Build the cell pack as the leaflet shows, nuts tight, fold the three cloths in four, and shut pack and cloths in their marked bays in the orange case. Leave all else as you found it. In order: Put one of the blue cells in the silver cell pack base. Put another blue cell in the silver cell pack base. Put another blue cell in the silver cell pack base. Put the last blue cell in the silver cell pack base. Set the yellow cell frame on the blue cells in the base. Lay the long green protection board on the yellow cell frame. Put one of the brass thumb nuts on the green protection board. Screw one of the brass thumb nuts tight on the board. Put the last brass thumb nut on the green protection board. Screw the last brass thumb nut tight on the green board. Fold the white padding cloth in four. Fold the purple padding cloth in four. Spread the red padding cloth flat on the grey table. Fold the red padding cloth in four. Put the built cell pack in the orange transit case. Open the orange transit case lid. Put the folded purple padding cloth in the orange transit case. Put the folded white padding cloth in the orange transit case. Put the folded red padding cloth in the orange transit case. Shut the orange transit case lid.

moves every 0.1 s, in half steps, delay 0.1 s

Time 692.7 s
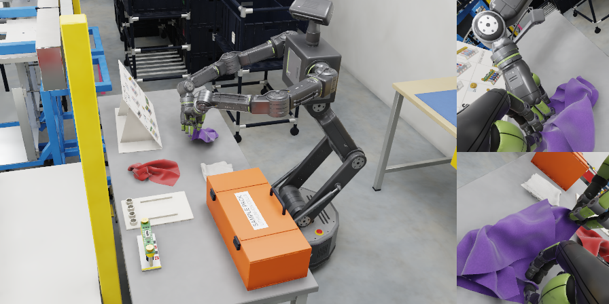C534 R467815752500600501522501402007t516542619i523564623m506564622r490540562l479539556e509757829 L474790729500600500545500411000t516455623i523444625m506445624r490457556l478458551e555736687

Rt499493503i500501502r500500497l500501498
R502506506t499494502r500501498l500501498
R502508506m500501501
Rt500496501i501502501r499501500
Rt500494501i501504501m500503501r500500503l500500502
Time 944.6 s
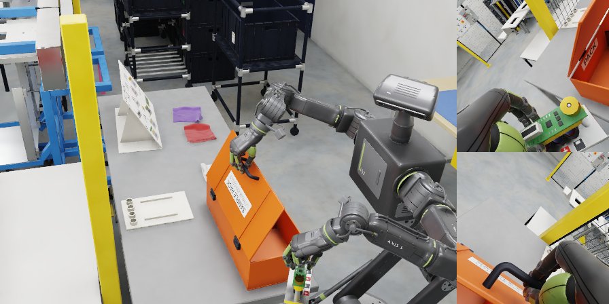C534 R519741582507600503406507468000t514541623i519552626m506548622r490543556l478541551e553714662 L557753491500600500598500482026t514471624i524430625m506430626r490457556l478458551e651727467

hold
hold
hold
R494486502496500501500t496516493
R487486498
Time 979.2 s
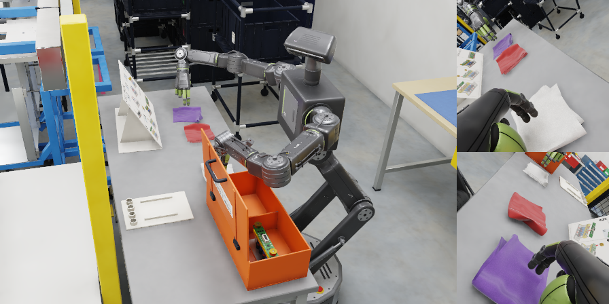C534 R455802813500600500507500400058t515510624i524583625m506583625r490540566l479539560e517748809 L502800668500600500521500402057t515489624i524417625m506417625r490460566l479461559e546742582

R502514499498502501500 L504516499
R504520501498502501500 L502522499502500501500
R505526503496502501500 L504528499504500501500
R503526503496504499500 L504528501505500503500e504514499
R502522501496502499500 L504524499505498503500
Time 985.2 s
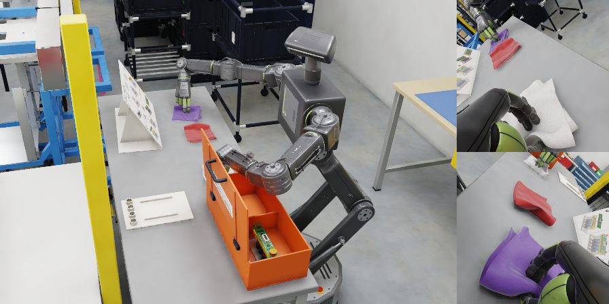C534 R456815814500600495504495400023t515530623i523569625m506568624r490541558l479541553e509753799 L502814669499600504522504403022t515469623i523431625m506432624r490459559l479460553e546750582

Rt500495501i500502501m500503501r500500503l500500503 L503508497t500505501i500498500m500497501r499500503l500500502
Rt500492501i501504501m500505501r500499504l500500503 Lt500508501i500496500m500495501r500501504l500500503
Rt500491501m500506501r500499505l501498505 L503506497t500509501m500495501r500500504l500500503
Rt500491501i501505500m500506501r500500504 Lt500510501i501496501m500495501r500499503
R502504499t500492501r500500502 Lt499509501i501497501m500496501r500500502l500500502
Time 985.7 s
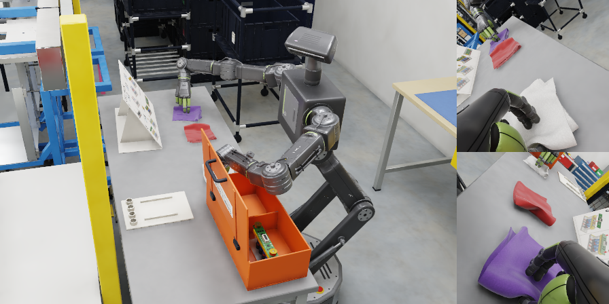C534 R456815814500600495504495400031t515525624i523571625m506571625r490540564l479539558e509753799 L502814669499600504522504403030t515474624i523428625m506429625r490459564l478460557e546750582

Rt500492500i500504500m500504501r500500501l500500501 Lt499509501i501497501m500496501r500500502
Rt499492500 Lt499508500
Rt500502500i500499500m500500501 Lt499505500i500500501m500499500r500500501l501501501
Rt500513498i500495499m500496499r500500498l500501498 L503506497i500501500m500500501
Rt501522496i499491499m500492498r500500497l501500497 Lm500501501
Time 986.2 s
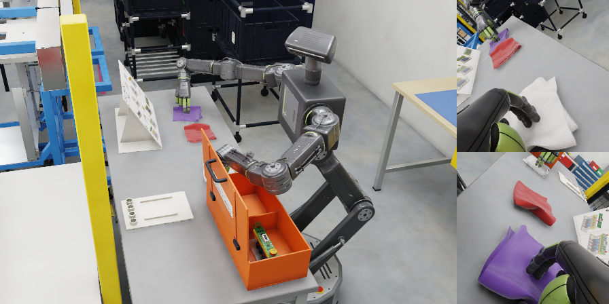C534 R455815814500600495504495400038t515520624i524573625m506573625r490540566l479539560e509753799 L502814669499600504522504403040t515482624i524427626m506427625r490459566l479460559e546750582

Rt502522495i499491499m500491498r500500497l501500497 Lt500500501
R504504501t501513497i499493499r500500497l501500497 Lt500499500i500501499
Rt500502500m500497500r500500497 Lt500498500m500501500
Rt499497501i500499500r500500498 Lt500498500i500502500m500502500
Rt499492502i501501501m500502501r500500501l500500501 Lt501491499i499505500m500505499r500500499l500500499
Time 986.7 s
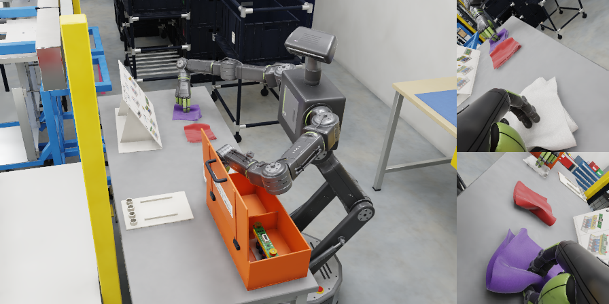C534 R455815814500600495504495400009t516540621i523565624m506565623r490540561l479539555e509753799 L502814669499600504522504403038t515481624i524428625m506428626r490459566l479461559e546749582

Rt499487503i501504502m500504502r500501504 Lt501483497i499509499m500508498r500500497l500500497
R504506501t499486503i501505501m500505502r500500504 Lt502477494i499511497m500510496
R504506499i501505501m500505502r500501503l500500502 L504504499t501482495i499510498m500509497r500500497l501500497
R504506499t500493501i501505501m500505502r500500502 Lt501494498i500506499m500505499r500500497l501499498
Rt500496501i501503502m500502502l500500502 L501504498t500498500i500504500l501499498
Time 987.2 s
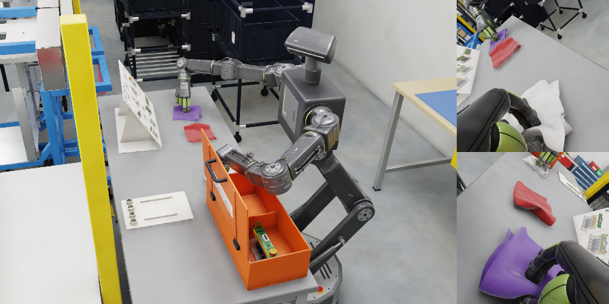C534 R455815814500600495504495400024t515528623i523567624m506568624r490540565l479539557e509753800 L502814669499600503522504403008t516461620i523438624m506439622r490460563l479461556e546750582

R504504501t500503500i500501501m500500501 L501506498t500501501m500501501r500500497l500500498
Rt501511498i500497499m500496499r500500498l500500499 Lt499502501i500501500m500500501l500500498
R504506499t502519495i499493498m500493498r500500497l501500497 Lt499503502i500500501r500500497l500500498
Rt502518494i499492498m500492497 Lt499503501m500499501r499500499
Rt501513496i499493499m500494498r500500497l501501498 Lt499504501i500498501m500497501r500500502l500500502
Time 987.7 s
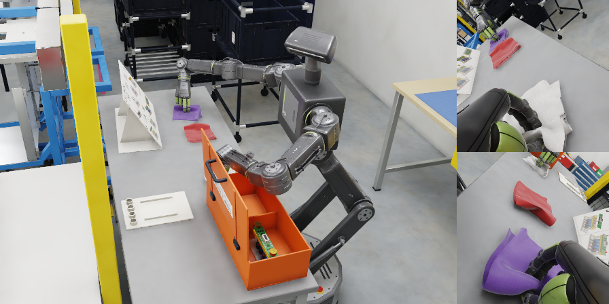C534 R456815814500600495504495400009t516539621i523564624m506564623r490540564l479539557e510753801 L502814669499600504522504403011t516465623i523439624m506440623r491460559l479460553e546750582

Rm500494498r500500497l500500498 Lt499505502i501497501m500496502r500500508l500501507
R502504501t500509497i500495499l500500498 Li501496501m500496502r500500507
Ri500494499m500494499r500500497l500500498 Lt500499500i500498501m500499501
Rt500510497l500501498 Lt501490497i499503499m500504499r500500499l500500499
Ri499494499m499494499r500501497l500501498 L504506499t501482494i499507498m500508497r500500497l501500497
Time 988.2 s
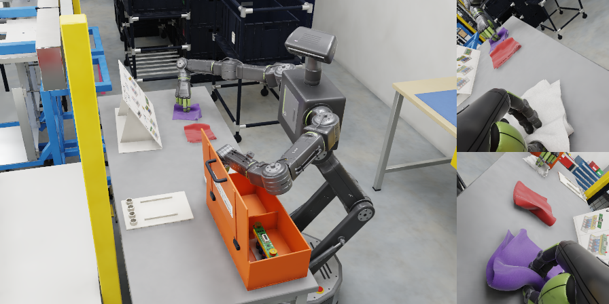C534 R455815814500600495504495400005t516541621i523561624m506561623r491540560l479540553e510753800 L502814669499600504522504403015t515468624i523438624m506438624r490460566l479461559e546750582

Rt501511496i499493499m499493498 Lt502482494i499508498m499508497
Rt501512495l500501499 Lr500500497l501499497
Ri499492498m500493498r499501499l500501499 Li499507498m500505498r500500497
Rt501513495m500492498r499501499 L501506498l500500498
Lt502490496m500506498r500500497l500500498
Rm500492497r500501499 Lt501489496i499508498l500500498
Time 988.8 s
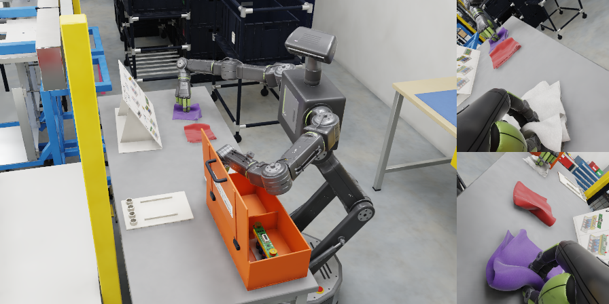C534 R455815814500600495504495400004t516541622i523561624m506560624r490542557l478542551e510753800 L502814669499600504522504403001t516458621i523441624m506443623r490460561l479460555e546750582

Ri499492498 Lr500499497l500499498
Rr500501499 Ll500499498
Lt502488496i499508498m500507498
Rt501514494 Lr499499499l500499499
R503504503 L503506497i499509497
L503506497t502487495m499507497l500499499
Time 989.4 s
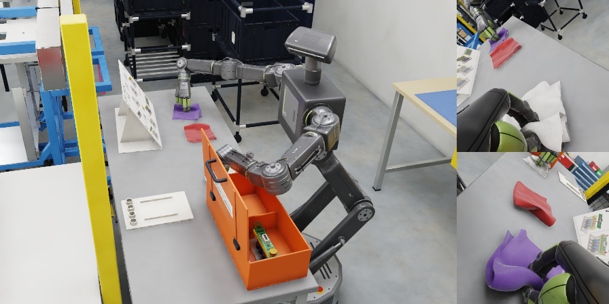C534 R455815814500600495504495400004t516541622i523560625m506560624r490543556l478542551e510753800 L502814669499600504522504403001t516458622i523442625m506443624r490459557l479459552e546750582

R504506501 Lt502486495m499508497r500499499
Li498509497
Lr500499499
Li498510497
Lt502486494i499510497
hold
R504504501 L503504497t502485494
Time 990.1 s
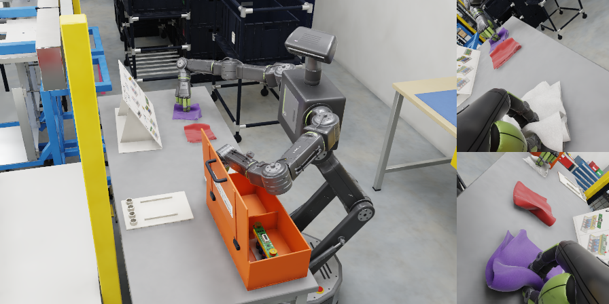C534 R455815814500600495504495400004t516541622i523560625m506560624r490543556l478542551e510753800 L502814669499600504522504403000t516458622i523442625m506444624r490457556l478458551e546750582

R504502499 L504502499m500508496
R503496497 L502498501
R505488496 L502490501498502501500i498510496m499509496
R505480494502500501500i499492497 L503482503
R505472490m499493497 L501474504
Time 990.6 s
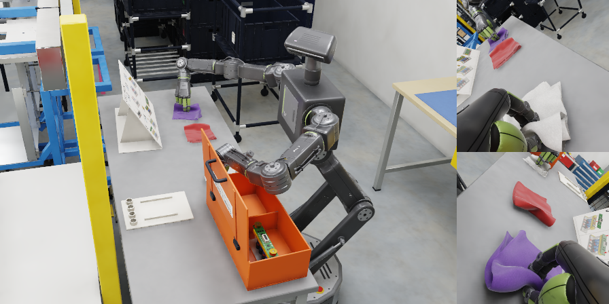C534 R455814814500600496504496400003t516541622i523559625m506559624r490543556l478542551e513753804 L502813669499600503521503402000t516458622i524442625m507444624r490457556l478458551e546749582

R505470488 L501470504
R505470490500500500500t502514495i499493498 L501470504
R503470491 L500474506499500498500
R502474491 L499476504
R502482493t502515494m500492497 L501482502
